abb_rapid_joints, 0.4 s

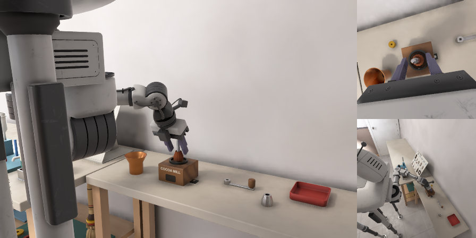R joints -93 91 87 134 -67 -75 122, 659 177 106, 49 12 -86, 24 -97 0, 48. Torso joints 601. Base. Camera -24 -544 425, 67 71 -21, 72 -69 -1
MoveAbsJ [-93.1,90.8,87.1,134.3,-67.2,-74.7,122.0], vmax, fine, tool0;
g_MoveTo 47.9;
Set_torso [601.0];
Set_base [0.0,0.0,0.0];

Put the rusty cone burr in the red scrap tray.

MoveAbsJ [-93.1,90.0,90.4,134.4,-64.1,-73.2,121.2], vmax, fine, tool0;
Set_base [-0.1,0.1,0.0];
